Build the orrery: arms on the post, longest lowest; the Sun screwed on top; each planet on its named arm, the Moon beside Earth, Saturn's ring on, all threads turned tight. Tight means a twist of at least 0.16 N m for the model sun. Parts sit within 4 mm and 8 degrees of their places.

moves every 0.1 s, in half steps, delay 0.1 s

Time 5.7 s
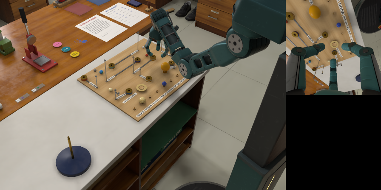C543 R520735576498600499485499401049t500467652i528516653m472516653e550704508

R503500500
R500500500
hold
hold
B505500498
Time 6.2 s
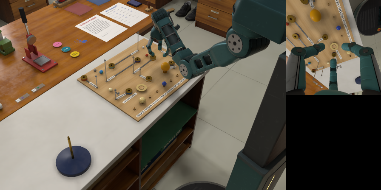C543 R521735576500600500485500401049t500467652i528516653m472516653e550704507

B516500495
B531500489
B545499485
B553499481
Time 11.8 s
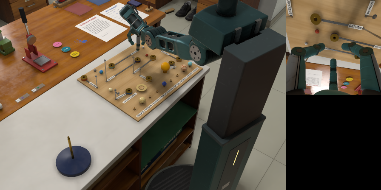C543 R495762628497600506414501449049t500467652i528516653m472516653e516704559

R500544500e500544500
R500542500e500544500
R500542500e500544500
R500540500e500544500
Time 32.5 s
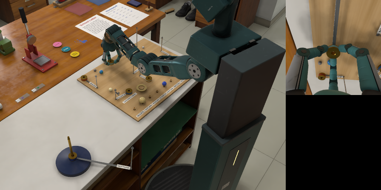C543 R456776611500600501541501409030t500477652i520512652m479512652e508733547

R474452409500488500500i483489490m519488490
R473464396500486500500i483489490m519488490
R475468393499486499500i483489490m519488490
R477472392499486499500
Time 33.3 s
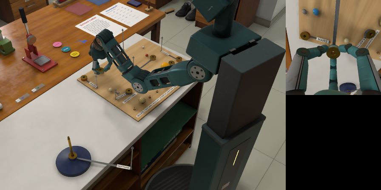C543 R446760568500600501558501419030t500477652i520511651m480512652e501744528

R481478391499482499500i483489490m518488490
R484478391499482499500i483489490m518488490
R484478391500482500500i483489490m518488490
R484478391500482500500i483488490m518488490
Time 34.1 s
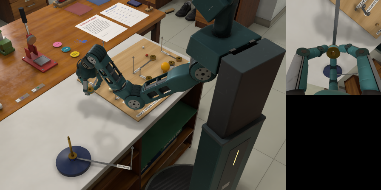C543 R439751521500600501578501438030t500477652i520511651m480512652e493745505

R483482392499480499500i483488490m518488490
R480482392499480499500i483488490m518488490
R478482391500480500500i483488490m518488490
R480482392500482500500i483488490m518488490
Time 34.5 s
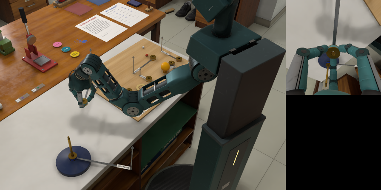C543 R435747497500600500587500451030t500477652i520511651m480512652e490743491

R480484392500482500500i483488490m518488490
R478484393499482501500i483488490m518488490
R478484396499482501500i484488490m518487490
R484488408499484501500i484488490m518487490
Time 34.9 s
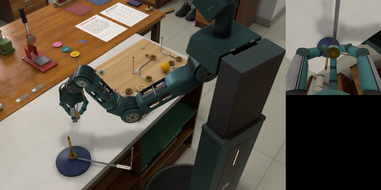C543 R430743474500600500593500463030t500477652i520511651m480512652e488738478

R486490419499488501500i484488490m518487490
R489490433500490500500i484488490m518487490
R491492445500492500500i484488490m518487490
R492494460499494501500i484487490m518487490
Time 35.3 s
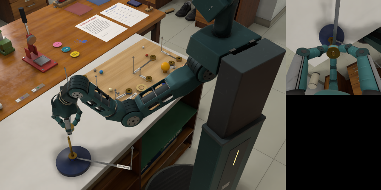C543 R427741457500600501596500472030t500477652i520511651m480512652e487732468

R495496474499496501500i484487490m518487490
R499496487i484487490m518487490
Ri484487490m518487490
Ri484487490m517487490
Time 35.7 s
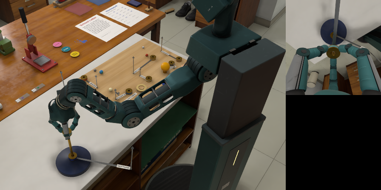C543 R426741452500600500597500474030t500477652i520511651m480512652e487730464

Ri484487490m517487490
R501502501i484487490m517487490
R501510501i484487491m517487491
R501520501503500500500i484487491m517487491
R501536501i484487491m517487491
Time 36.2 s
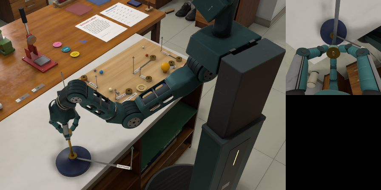C543 R426742452500600500597500474030t500477652i520511651m480512652e487731465

R500552500t500515493i484487490m517487490
R500562500i484487490m517487490
R500566500i484487490m517487490
R501566501i484487491m517487491
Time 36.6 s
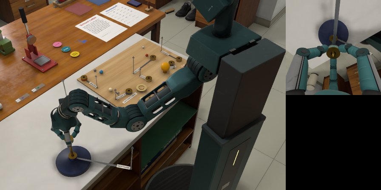C543 R426754452500600501597501474030t500477652i520511651m480512652e491737466

R501562501i484487491m517487491
R501552501i484487490m517487490
R501538501i484486490m517487490
R501520501i484486490m517487490
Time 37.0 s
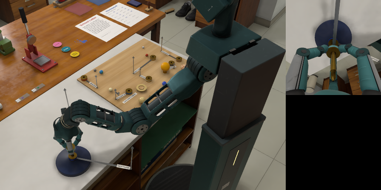C543 R426767452500600501597501474030t500477652i520511651m480512652e495744467

Ri484486491m517487491
Ri484486491m517487491
Ri484486490m517486490
R501498501499500501500t500513494i486487492m515488492
R501500501496500504500t500511496i489489494m512490494
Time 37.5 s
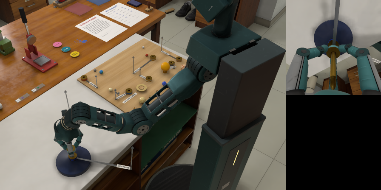C543 R426768452499600501597501474030t500477652i520511651m480512652e496745468

R501500501491500508500t500509496i492491495m509491495
R501500501486500514500t500508497i493492496m507492497
R503500503481500518500t500507497i494493496m506493497
R503500503480500519500t500506498i495493497m505494498
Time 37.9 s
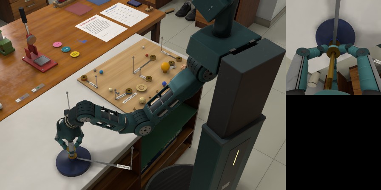C543 R426769452492599492596506474031t500477652i520512651m479512652e499749470

R503502503481500518500i496494498m505494498
R503504503481500518500i497494499m505494498
R501504501481500518500i498495499m504494497
R501504501481500518500t500506498i498495499m504494497
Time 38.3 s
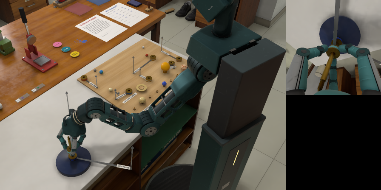C543 R427769452478595479595515472032t500476652i520512651m478513653e505756475

R501504501483500517500i497495499m504494498
R501506501487500512500i497495499m504494498
R501508501490500510500i497495499m504494498
R500518500i497495499m505494497
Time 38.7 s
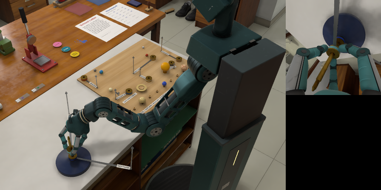C543 R427769453468589468593522470033t500476652i521512651m478513653e511761479

R499528499i497495499m505494497
R499534499500500500500i497495499m505494497
R499528499i497495500m505494498
R500518500t500506497i497495499m505494498
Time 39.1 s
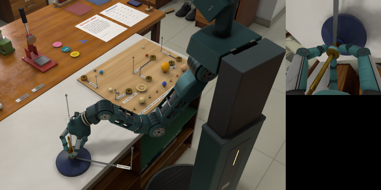C543 R427773453466588467592524470033t500476652i521512651m478513652e515764480

Ri497495499m505494498
Ri497495499m505494498
Ri497495499m505494498
R500500500500500500500i497495499m505494498
Ri497495499m505494498
Ri496495499m505494498
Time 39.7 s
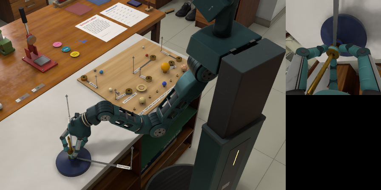C543 R427774453466588467592524470034t500476652i522513651m478513653e516764481

Ri496495499m505494498
R500500500t500506498i496495499m505494498
Ri496495498m505494497
R500500500i496495498m505494497
Ri496495499m505494498
Ri497495499m504494498
Rt500503499i498498499m502497499
Rt500499500i500500499m500500499
Ri501500500m499500500
Rt500498500i501501500m499501500
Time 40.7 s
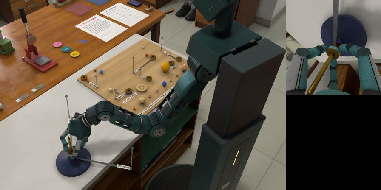C543 R427774453467588467592524470035t500475652i523513651m477513653e515764481

Rt500498500i502501500m498501500
Rt500497500i503502500m497502500
Rt500495500i505503501m496503500
hold
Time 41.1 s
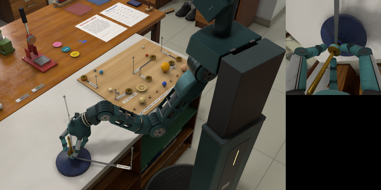C543 R427774453466588467592524470041t500472652i525514651m475515653e515764481

Rt500497500i502501501
hold
hold
R500484500t500499500
R499464499
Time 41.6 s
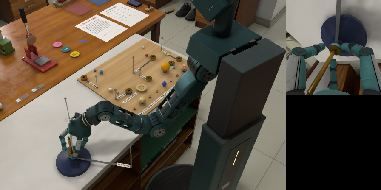C543 R427774453466588467592524470048t500468652i528516653m472516653e516764481

R499432499
R499408499
R500394500
R498394504500500497500
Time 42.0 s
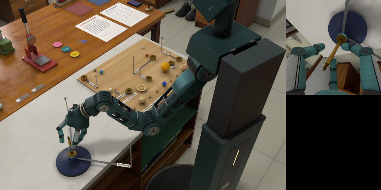C543 R427758452466588467592524470049t500467652i528516653m472516653e509760479

R489406529502506496500
R482422559503514497500i501500500
R476446584504520496500
R475466598504524493500
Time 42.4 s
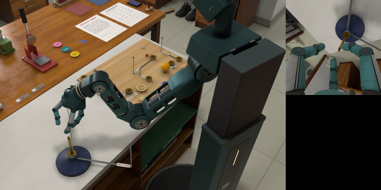C543 R424739461466589470590523464049t500467652i528516653m472516653e496748478

R478478604504526493500
R481484607504526496500
R486488607504526496500
R491492609504526493500
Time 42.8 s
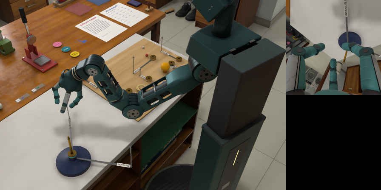C543 R419735484465591479583520448049t500467652i528516653m472516653e489742487

R496494609504526493500
R500498610503526494500
R505498609503526494500
R510500609503526494500
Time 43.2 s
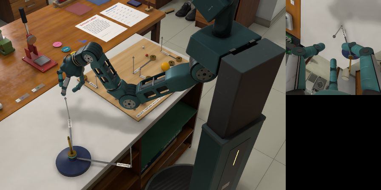C543 R419734508466593488572517433049t500467652i528516653m472516653e487738498

R515502608503526492500
R520502608503526492500
R525502607502526493500
R529506605502526493500
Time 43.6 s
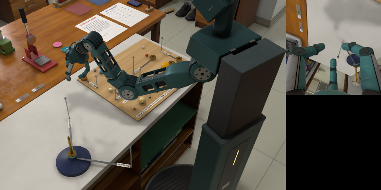C543 R422734532470595496559515420049t500467652i528516653m472516653e487736509

R533506604502526493500
R537508603502526493500
R540508600500526494500
R545510599500524494500
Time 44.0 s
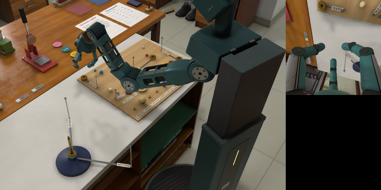C543 R430736555475597501543512410049t500467652i528516653m472516653e489734520

R549512597500524494500
R553512596502526493500
R557512592499526493500
R560514589499524493500
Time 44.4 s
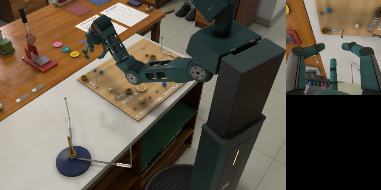C543 R441738576480598505526510404049t500467652i528516653m472516653e494733531

R565516588499524493500
R569518584499526493500
R572518581499526493500
R575520578497524494500
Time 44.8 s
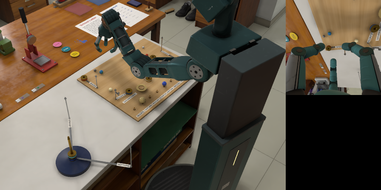C543 R456742594486599506508507401049t500467652i529516653m472516653e500732541

R578522575497524494500
R580526572497524494500
R582528568497524494500
R585528563497524494500
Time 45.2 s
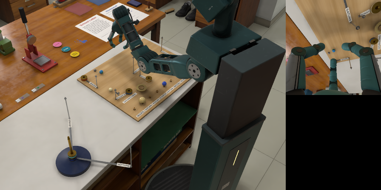C543 R473747611492599506490505401049t500467652i528516653m472516653e508731549

R586532558497524494500
R586536556497524494500
R588540551496522496500
R588544549496522496500
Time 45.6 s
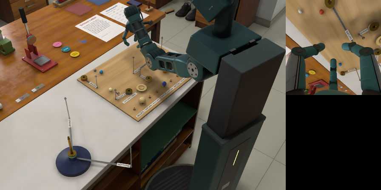C543 R492754623496600504473503404049t500467652i528516653m472516653e517732555

R585550543497522497500
R580554537497520497500
R569556528497516497500
R553558521497512497500
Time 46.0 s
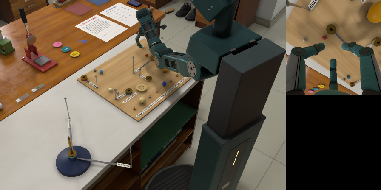C543 R510766632499600501458500409049t500467652i529516653m472516653e527734560

R535554513500508497500
R521548508500504497500
R511536503500502500500
R506526500500502500500
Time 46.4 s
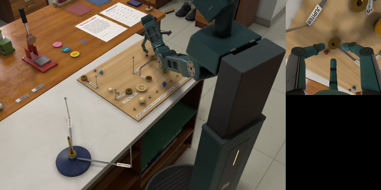C543 R517777635501600500453500412049t500467652i529516653m472516653e531736560

hold
R500504500
hold
hold
R500514500
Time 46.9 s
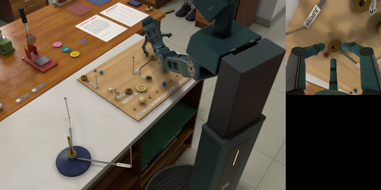C543 R517779635500600500453500412049t500467652i529516653m472516653e532737559

R501530499501500501500
R501532499
R501524499
R500514500
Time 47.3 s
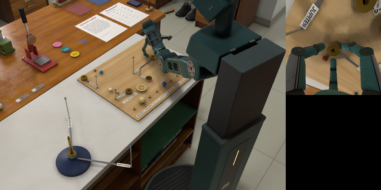C543 R517784635500600500453500412049t500467652i529516653m472516653e532739558

hold
hold
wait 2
Rt500503500i497498500m503498500
Rt500508500i492496500m505497500
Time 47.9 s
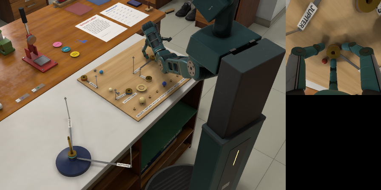C543 R517786635500600500453500412049t500467652i528516653m472516653e533739558

Rt500511500i490494500m505497500
Rt500505500i495497500m505497500
Rt500502500i496498500m505497500
Rt500504499i494497498m505497498
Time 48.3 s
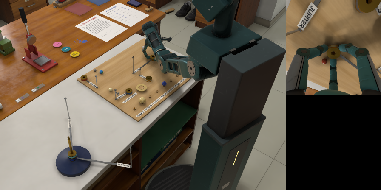C543 R517786635500600500453500412034t500475653i522512653m478513653e533739558

Rt500510496i487492494m511494494
Rt500513495i484491492m514492493
hold
Rt500511495
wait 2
R497478500
R493454498500498500500
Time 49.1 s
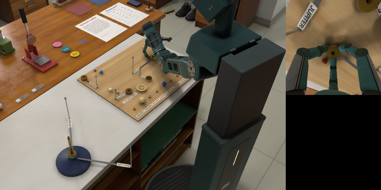C543 R517786635500600500453500412031t500477652i520512653m479512652e533739558

R479430492500494500500
R465416487500492500500t500512495i484490492m514492493
R447414479500488500500t500513495i482489491m516490492
R433422473500484500500t500515494i480488489m518489491
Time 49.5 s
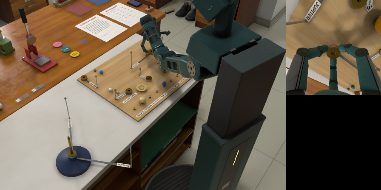C543 R513773633500600501456501410031t500477652i520512653m479512652e530736559

R422434464499480499500t500516493i480487488m519489490
R416442459499478499500i480487488
R413450456499478501500
R413456450499476501500
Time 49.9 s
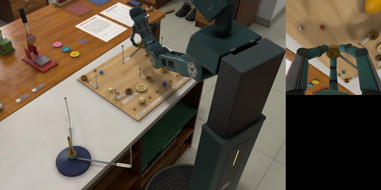C543 R497758626501600501469501405030t500477652i520511652m479512652e520731558

R414462444500476500500
R414466442500476500500
R416470439499476501500
R417474436499476501500
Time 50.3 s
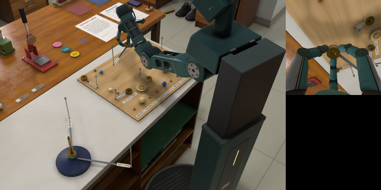C543 R478750614500600501486501401030t500477652i520511652m479512652e510728553

R419478430500476500500
R421480426500474500500
R424480423499474501500
R427482421499476501500
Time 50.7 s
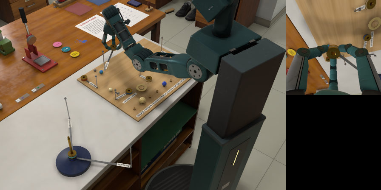C543 R460745599500600501505501400030t500477652i520511652m479512652e500726545

R432486418500476500500i480487489
R435488415500474500500i480487489
R437488411499474501500i480487489
R440488408499474501500i480487489
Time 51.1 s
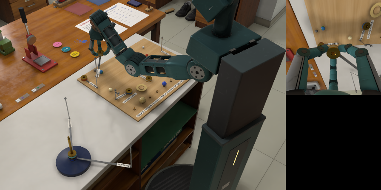C543 R445742582500600501524501403030t500477652i520511652m479512652e492725536

R447490407500474500500i480487489
R450492404500474500500i480487489
R454494403497474500500i480487489
R457494400497474500500i480487489
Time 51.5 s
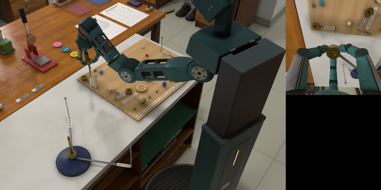C543 R433740561500600501543501410030t500477652i520511652m479512652e486725524

R461494399500476500500i480487489
R465496397500474500500i481487489
R470498396500474500500i481487489
R474498395499474501500i481487489
